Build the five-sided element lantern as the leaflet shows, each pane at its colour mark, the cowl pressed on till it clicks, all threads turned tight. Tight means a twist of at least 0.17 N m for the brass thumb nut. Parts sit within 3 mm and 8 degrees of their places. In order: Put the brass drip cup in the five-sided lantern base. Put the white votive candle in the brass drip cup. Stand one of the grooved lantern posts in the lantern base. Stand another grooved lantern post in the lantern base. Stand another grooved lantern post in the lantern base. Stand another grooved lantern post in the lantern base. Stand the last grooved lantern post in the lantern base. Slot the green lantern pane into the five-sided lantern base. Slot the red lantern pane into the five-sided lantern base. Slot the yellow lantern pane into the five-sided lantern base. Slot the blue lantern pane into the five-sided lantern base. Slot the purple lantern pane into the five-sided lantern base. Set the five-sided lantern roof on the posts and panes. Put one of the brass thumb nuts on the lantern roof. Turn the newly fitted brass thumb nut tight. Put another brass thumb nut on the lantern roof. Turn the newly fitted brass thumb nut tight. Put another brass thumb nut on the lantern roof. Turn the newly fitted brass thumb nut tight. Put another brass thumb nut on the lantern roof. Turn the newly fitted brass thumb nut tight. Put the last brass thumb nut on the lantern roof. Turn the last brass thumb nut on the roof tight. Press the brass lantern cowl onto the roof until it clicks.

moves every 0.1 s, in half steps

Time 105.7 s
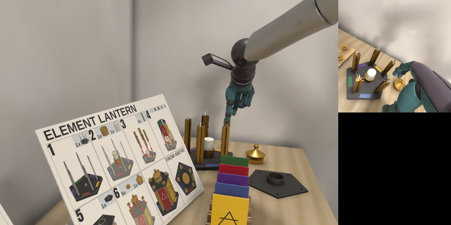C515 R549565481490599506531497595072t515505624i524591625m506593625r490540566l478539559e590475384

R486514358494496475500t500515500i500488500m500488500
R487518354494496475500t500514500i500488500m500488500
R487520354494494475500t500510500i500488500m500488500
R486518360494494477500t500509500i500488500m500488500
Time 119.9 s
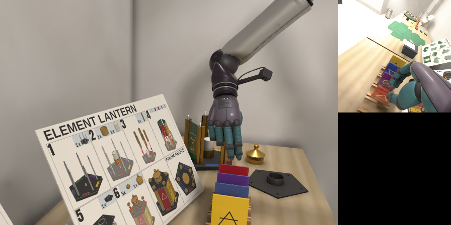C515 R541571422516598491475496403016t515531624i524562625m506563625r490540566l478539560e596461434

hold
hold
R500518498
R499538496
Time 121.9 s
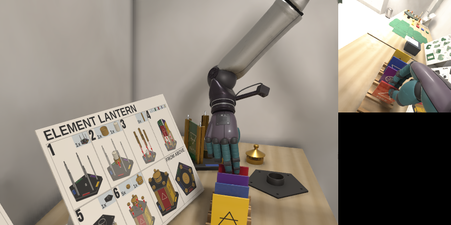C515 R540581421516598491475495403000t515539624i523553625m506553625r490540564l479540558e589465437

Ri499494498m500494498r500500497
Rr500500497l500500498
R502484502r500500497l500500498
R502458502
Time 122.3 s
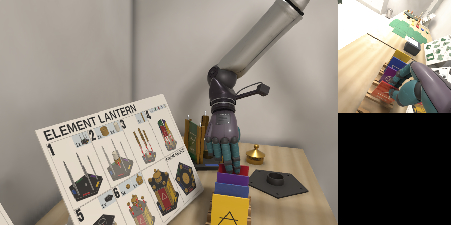C515 R540580421516598491475495403000t515539624i524552625m506552625r490540560l479540555e589465437

R503426509500508500500m499495497r500500497l500501498
R507402519500524500500
R511392548500544500500r500501497l500501498
R517394586500560500500
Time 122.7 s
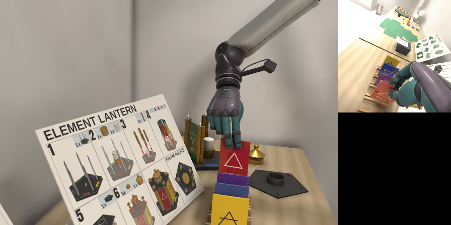C515 R541564426514598489459496409000t515539624i524552625m506552625r490541557l478541552e601458434

R519406621500568500500
R522422639500570500500r499501499l500501499
R525436650500568500500
R526442654500566500500
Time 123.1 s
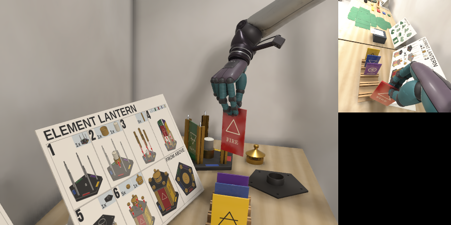C515 R544550450508598484426495433000t515539624i524552625m506552625r490542556l478542551e615454433

R526444656500564500500r500502499
R526446656500564500500
R526446656500564500500
R526448656500566500500
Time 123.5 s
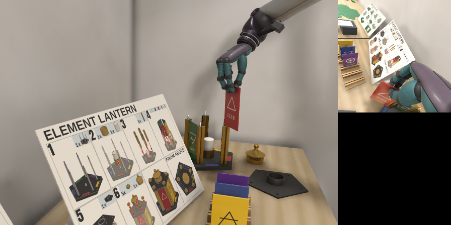C515 R548541477501598481406495467000t515539624i524552625m506552625r490543556l478542551e618453435

R526462652502570500500e490504513
R525484646502576500500
R519512621502572500500
R513538581500560500500
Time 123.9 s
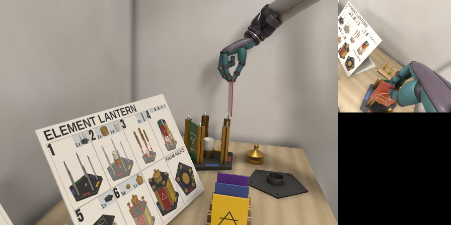C515 R551539501494598483401495509000t515539624i524552625m506552625r490543556l478542551e616454438

R510544542502542500500
R506530515
R504512503
hold
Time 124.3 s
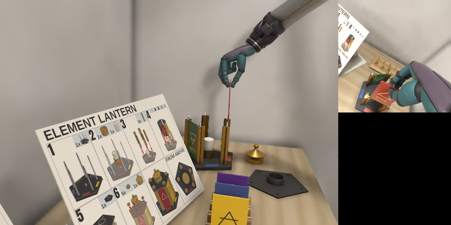C515 R552544505491598484403495523000t515539624i524552625m506552625r490543556l478542551e615454438

hold
hold
hold
hold
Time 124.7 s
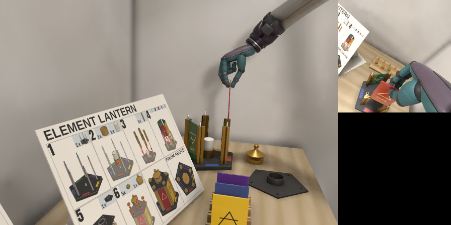C515 R552544505491598484403495523000t515539624i524552625m506552625r490543556l478542551e615454438

R500500498
hold
hold
R503502496
R505506497500500502500
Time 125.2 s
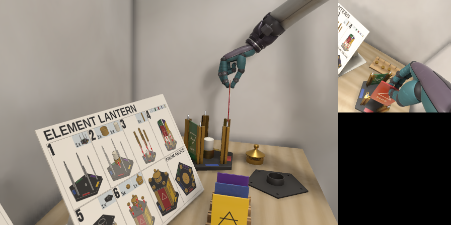C515 R552545504491598484403495522000t515539624i524552625m506552625r490543556l478542551e615454438

R507510497499500504500
R506512499499500506500
R504512499
R502510498
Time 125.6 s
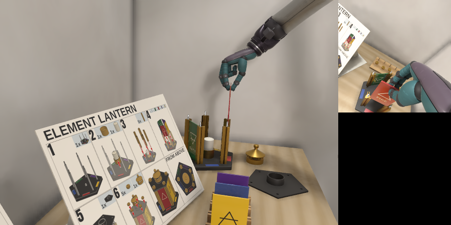C515 R552547504489598484403492522000t515539624i524552625m506552625r490543556l478542551e615455439

R502510498
R502510498
R502512498
R502512500
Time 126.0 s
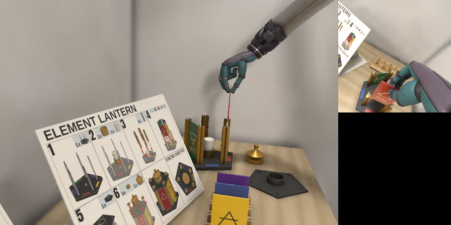C515 R552549504489598484403492522000t515539624i524552625m506552625r490543556l478542551e614455440

R502510500
hold
hold
hold
R502524500
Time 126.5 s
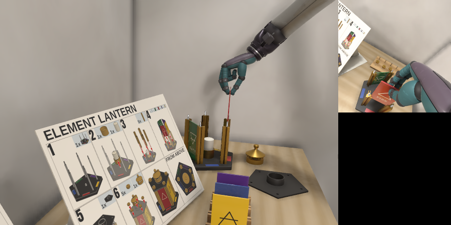C515 R552550504489598484403492522000t515539624i524552625m506552625r490543556l478542551e613455440

R502550500
R502572500
R502578500502500502500
R502580500
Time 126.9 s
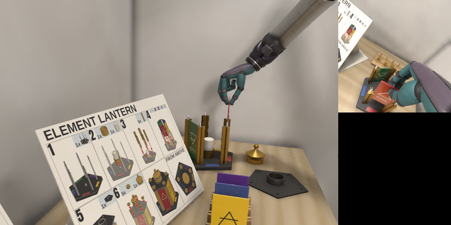C515 R552560504488598484403492522000t515539624i524552625m506552625r490543556l478542551e609457445

R504580501
R504578499
R504574499500500500500
R502560498
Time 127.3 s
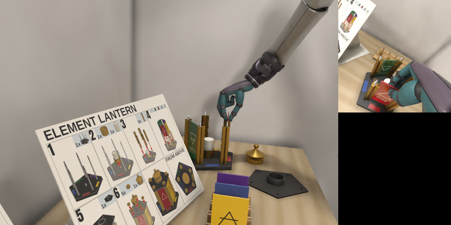C515 R552574504488598484403491522000t515539624i524552625m506552625r490543556l478542551e604462453

R502542500
R502522498t500510497
R502508498
hold
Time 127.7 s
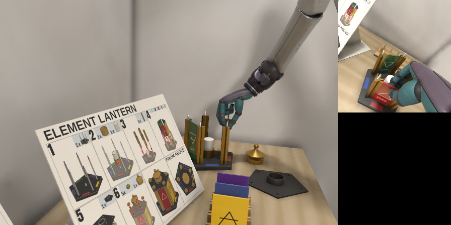C515 R552580504488598484403491522000t514539624i524552625m506552625r490543556l478542551e601464456

hold
Rt500505499i499497499m500498499
Rt500499500i500499500m500499500
Rt500498500i500502500m500502500
Rt500496500i500504500m500504500
Rt500493500i501512501m500509500r500499502l500499501
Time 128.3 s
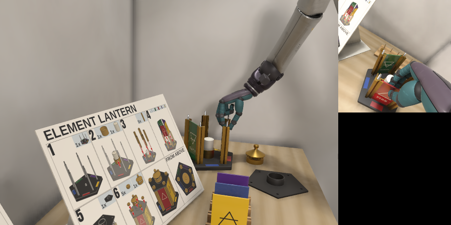C515 R552580504488598484403492522005t514535624i524556626m506556625r490543556l478542551e601464457

Ri500509500r500496504l501498505
Rt501497500i500504499r500499505l500499503
Rr500499503l501499505
Rr500501504l501499504
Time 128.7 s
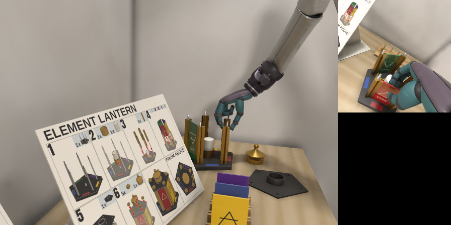C515 R552580504488598484403492522016t515531624i524562625m506562625r490541561l478540555e601464457

hold
Rr500500503l500500502
Rr500500502l500500501
hold
Rr500499501
R502494498r500499501
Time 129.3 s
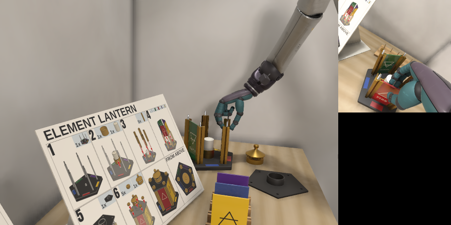C515 R552580504488598484403492522016t515531624i524562625m506562625r490540565l479539559e601464457

R502466498
R501438494500496500500
R495422467504484499500
R488426433509468497500
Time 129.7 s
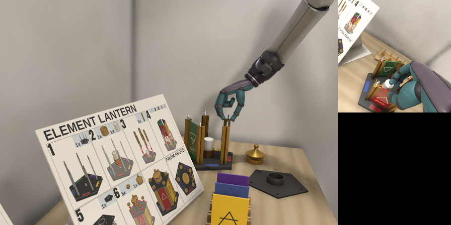C515 R552570501489598485402492517016t515531624i524562625m506562625r490540566l479539559e605461451

R482450394511454498500
R479474367512446498500
R477494353512444500500
R476502348512444500500
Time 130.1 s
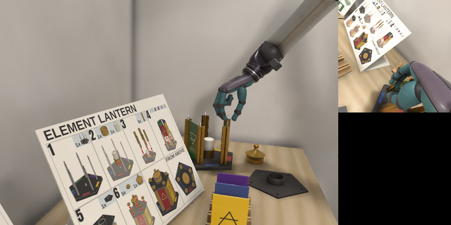C515 R548566479494599490401492485016t515531624i524562625m506562625r490540566l479539559e612456441

R476506346512444502500
R476508346512446502500
R476508346510446504500
R476506346509446506500
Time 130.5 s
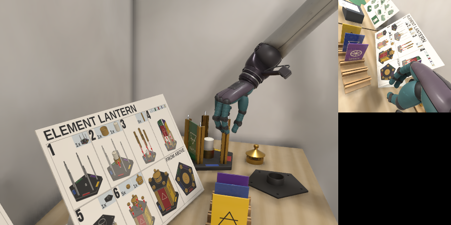C515 R543567452495600496412494454016t515531624i524562625m506562625r490540566l479539559e616454434

R476506346509446506500e502498472
R478508347509446507500e496500473
R478508347509446507500e487502478
R478508349509446509500
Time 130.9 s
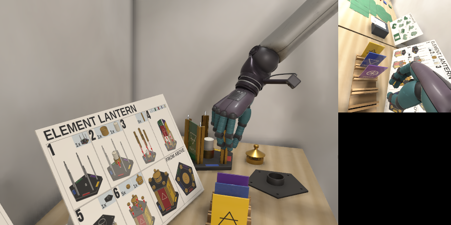C515 R539569426492600500432494427016t515531624i524562625m506562625r490540566l479539559e615454430

R478506349509446509500
R479508349507448509500
R481506353506448511500
R481506363504452511500
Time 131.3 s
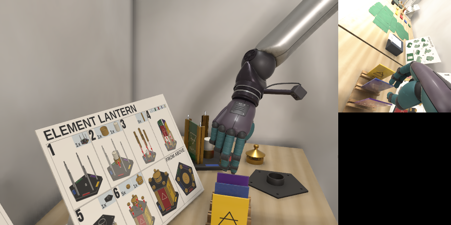C515 R535570400486599501458495409016t515531624i524562625m506562625r490540566l479539559e610455427

R484504386503458509500
R488504411501468506500
R494500448
R500500476499492504500
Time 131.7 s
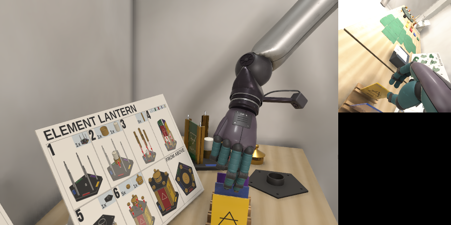C515 R532571385483599500475496403016t515531624i524562625m506562625r490540566l479539559e604457425

hold
R502498500
hold
R502498502
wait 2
R503498505
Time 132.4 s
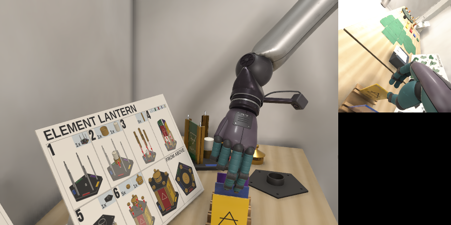C515 R532571385482598499476495403016t515531624i524562625m506562625r490540566l479539559e604457425

R503498507
hold
hold
hold
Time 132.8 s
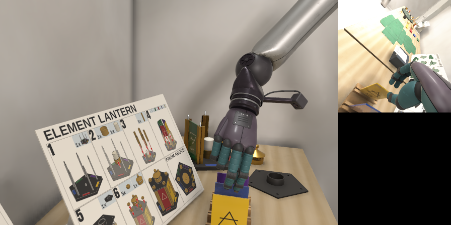C515 R532571385482598499476495403016t515531624i524562625m506562625r490540566l479539559e604457425

R502520498500498500500
R500540498
R500554498
R502550500
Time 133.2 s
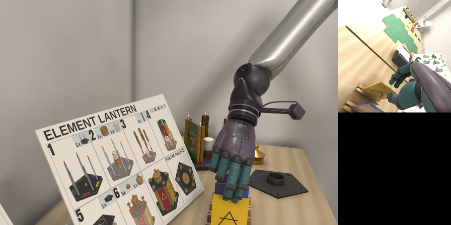C515 R532578385482598499476495403016t515531624i524562625m506562625r490540566l479539559e599459426

R504534501
R504516501
hold
Rt500504500i500497500m500495500
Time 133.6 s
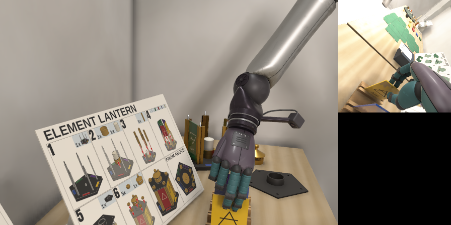C515 R532581385482598499476495403016t515531624i524562625m506562625r490540566l479539559e595461427

hold
Rt500504500i500496500m500495499
Rt500504500i500496500m500495499
Rt500504500i500496500m500495500
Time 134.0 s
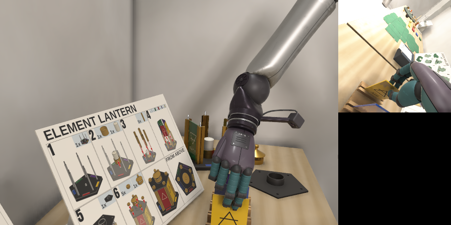C515 R532581385482598499477495403004t515537624i524557625m506555625r490540566l479539559e595461427

Rt500504500i500496500
Rt500504500i500496500m500496500
Rt500499500i500496500m500501500
Rt500503499i499500500m500499499
